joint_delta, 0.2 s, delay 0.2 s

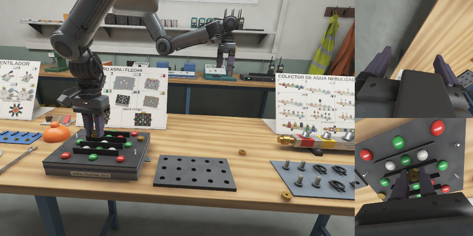R joints -45 75 -86 115 49 -29 -2, -176 -371 109, 0 0 -100, -88 47 0, 25. L joints 24 -11 -39 89 16 -115 25, 461 -51 271, 0 0 -100, 0 -100 0, 94. Torso joints 689. Base. Camera -104 -979 399, 30 88 -38, 95 -30 4

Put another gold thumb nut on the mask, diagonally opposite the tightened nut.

R480412429399589539324476 L501500500500500499500500 T499 B500500500
